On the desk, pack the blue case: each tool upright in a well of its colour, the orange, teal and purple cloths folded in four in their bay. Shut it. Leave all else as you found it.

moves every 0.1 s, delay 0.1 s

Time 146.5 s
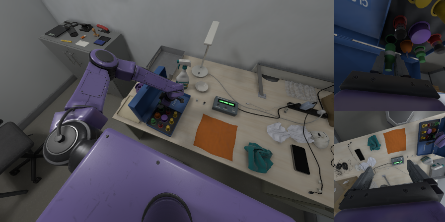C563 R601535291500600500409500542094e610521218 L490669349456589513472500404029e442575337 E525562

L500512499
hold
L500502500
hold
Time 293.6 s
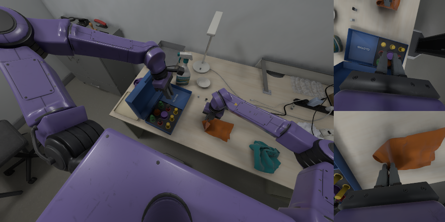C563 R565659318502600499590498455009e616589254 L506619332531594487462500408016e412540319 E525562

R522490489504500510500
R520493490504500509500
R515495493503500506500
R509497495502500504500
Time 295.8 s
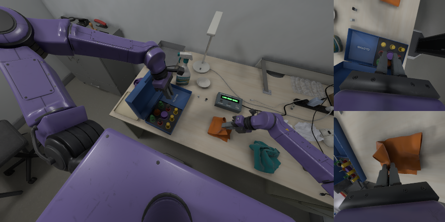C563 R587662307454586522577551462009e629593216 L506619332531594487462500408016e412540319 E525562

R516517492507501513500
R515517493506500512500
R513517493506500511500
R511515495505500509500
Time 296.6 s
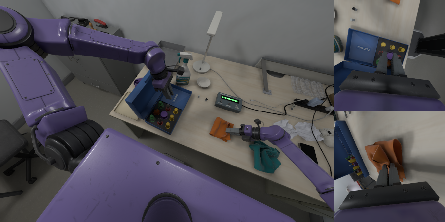C563 R596671303436570532563571469008e627597209 L506619332531594487462500408016e412540319 E525562

R500500500
hold
hold
R500499500500500500509
R499498500500500500519
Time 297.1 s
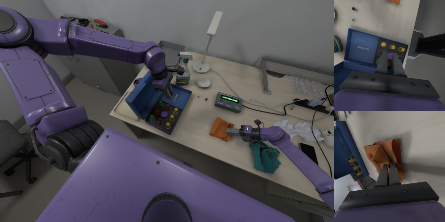C563 R596672303436570532562572469009e627597209 L506619332531594487462500408016e412540319 E525562

R498496501
R497494501500500500507
R497494501
R497495501
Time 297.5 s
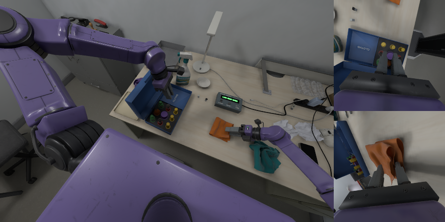C563 R595670303436569532562572469034e627597209 L506619332531594487462500408016e412540319 E525562

hold
hold
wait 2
R502499499
R504499498
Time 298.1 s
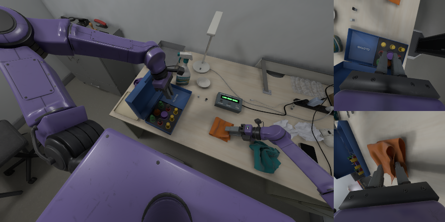C563 R595669303436570532562572469034e628596209 L506619332531594487462500408016e412540319 E525562

R510498495
R516497492
R521496489
R524494488
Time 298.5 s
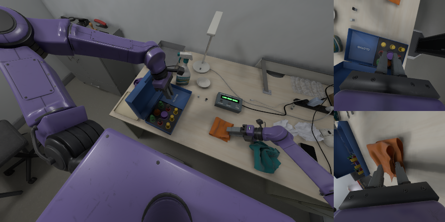C563 R597669302436570532562572469034e628595208 L506619332531594487462500408016e412540319 E525562

R523486489
R521477490
R518468490499500498500
R514465489497500495500
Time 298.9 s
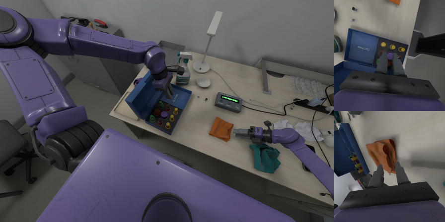C563 R605665298436570532562572469034e629592205 L506619332531594487462500408016e412540319 E525562

R511467486494500490500
R508471484492499485500
R507474483491499481500
R507476483490500479500
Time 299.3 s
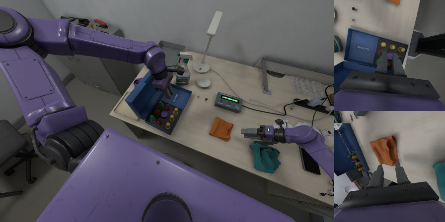C563 R609654294443577529568564465034e629585200 L506619332531594487462500408016e412540319 E525562

R508477483490500479500
R507479484491501481500
R505484488493500486500
R503490492495500491500
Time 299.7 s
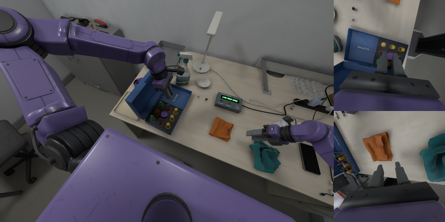C563 R611647289462590520581543460034e630580196 L506619332531594487462500408016e412540319 E525562

R502495496
hold
hold
hold
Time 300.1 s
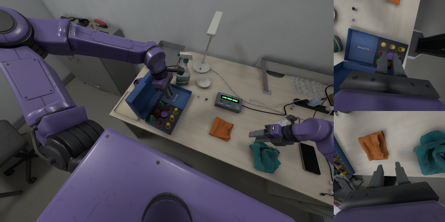C563 R612644286469594516584535458034e629579195 L506619332531594487462500408016e412540319 E525562

R500500500500500499500 L501501499
R501500499 L504502498
R506500497499500498500 L512505495501500501500
R512500495498500497500 L522508491502500503500
R519500492497500495500 L535513485502501505500
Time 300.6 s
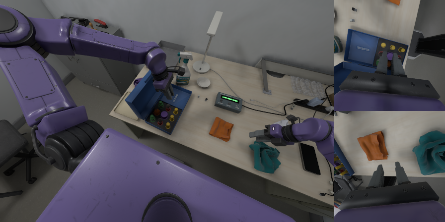C563 R613644286470594515584534458034e630578195 L507620332531594487462500408016e414539319 E525562

R524500490497500494500 L545517481503501506500
R528500488497500493500 L552519478503502507500
R529501487496500493500 L555521476503502507500e579489510
R529500487496500493500 L557521476503502507500e581494505
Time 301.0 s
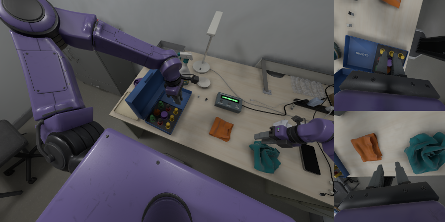C563 R619644283476596512586527457034e629577194 L520625327524596489461500408016e431535324 E525562

R529500488496500492500 L557521475504501507503
R530500488496500492500 L556523475504501506500
R530501488497500493500 L555525475504501506508
R529503487497500494500 L554528475505501505500
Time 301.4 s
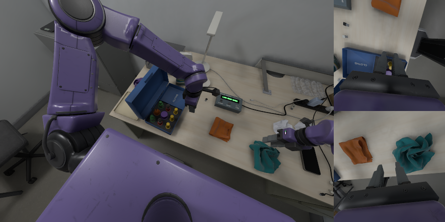C563 R629644279484598508588518456034e629577192 L538632319516599493459500409019e457534325 E525562

R529505487497500494500 L552530476505501504508
R529506487497500495500 L551533476506501502500
R529506487497500495500 L550534476506501502507e562524475
R528505487498500495500 L550535476507501502500
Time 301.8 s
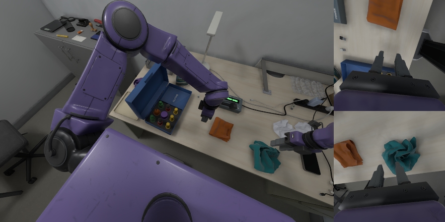C563 R638646275490599505589511455034e628576191 L555641311510599498458502409033e480540321 E525562

R528505487498500495500 L550535476507501502508e555536471
R528506487498500495500 L550534476507501501500e546546476
R527506488498500496500 L547532477506501501500e538554480
R519504492498500497500 L533523484e521551493
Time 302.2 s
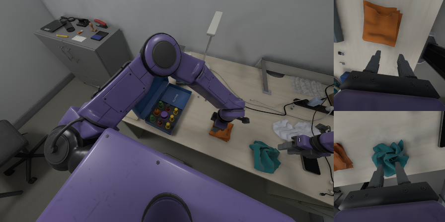C563 R648647271496600502589505455034e628576190 L571653303507600505457507410048e498551312 E525562

Le505545506
Le492539516
L501501502501500499500e489537517
Re500500500 Le488539515
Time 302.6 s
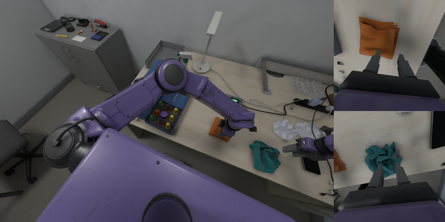C563 R652649269498600501589502455034e628576190 L579658299506599508456510411048e502566312 E525562

Le487540512
Le489540508
Le490541504
R501500500 L501501500501500500504e492539499
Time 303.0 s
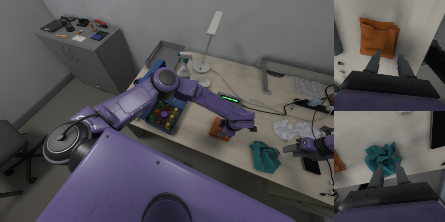C563 R652648269498600500589502455034e628576190 L579658299507599508456510411048e498579316 E525562

R505501498500500499500 L509507497502500501500e503530488
R509502496 L516512493
R510502495499500498500 L516511492502500501500
L511508494
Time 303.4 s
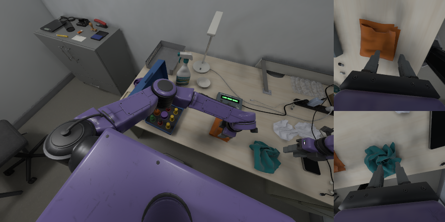C563 R654649268499600500589501455034e629576190 L582660298506599509456511411052e499590313 E525562

hold
R500500500500500500500
hold
R500500500
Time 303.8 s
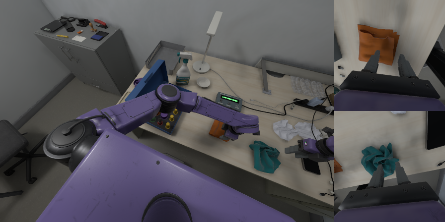C563 R655649267500600500589500455034e628576190 L584662297505599511456512411052e501591310 E525562

hold
hold
L500501500
L500502500
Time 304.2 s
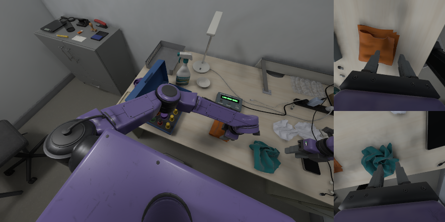C563 R655649267500600500589500455034e628576190 L584662297505599511455512411052e501591310 E525562

L500507500
L500514500
L500520500
L500524500
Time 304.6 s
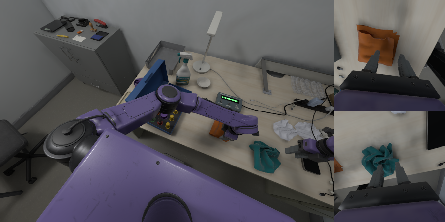C563 R656649267500600500589500455034e628576190 L584664297505599511455512411052e501592309 E525562

L500525500
L499524500
L500520500
L500514499
